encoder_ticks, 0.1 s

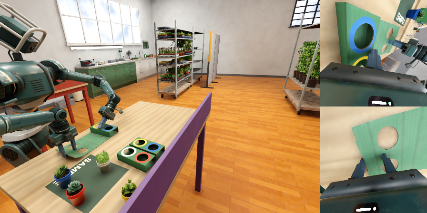R joints 68 66 -96 130 -115 76 -83, 308 -241 20, 1 0 -100, 49 87 1, 47. L joints 70 22 -94 79 -54 57 8, 412 -51 52, -37 -67 -64, -32 -56 77, 0. Torso joints 440. Base. Camera 765 -913 501, 3 93 -36, 100 -5 -4
2816,2798,955,3532,741,2912,1106,47,2849,2303,977,2949,1430,2699,2140,0,440,0,0,2048

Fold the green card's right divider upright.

2834,2705,947,3481,773,3022,1143,46,2844,2297,972,2943,1426,2696,2139,0,439,0,0,2048
